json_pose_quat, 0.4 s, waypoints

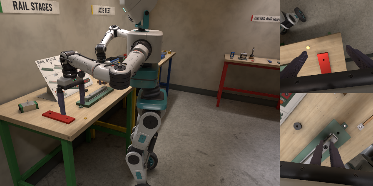R 361 -93 80, 0 1 -100, -93 -37 0, 20. L 371 411 121, 0 0 -100, 34 94 0, 128. Base. Camera -37 1278 588, 7 -92 -38, -99 -9 5
{"right": {"position": [0.361, -0.093, 0.080], "rotation": [0.002, -0.826, 0.563, 0.001], "gripper": 0.020}, "left": {"position": [0.371, 0.411, 0.121], "rotation": [0.000, -0.174, -0.985, 0.000], "gripper": 0.128}, "base": [0.000, 0.000, 0.000]}

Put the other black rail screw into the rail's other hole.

{"right": {"position": [0.414, -0.246, 0.081], "rotation": [-0.002, -0.665, 0.747, 0.001], "gripper": 0.024}, "left": {"rotation": [0.001, -0.174, -0.985, 0.000]}}
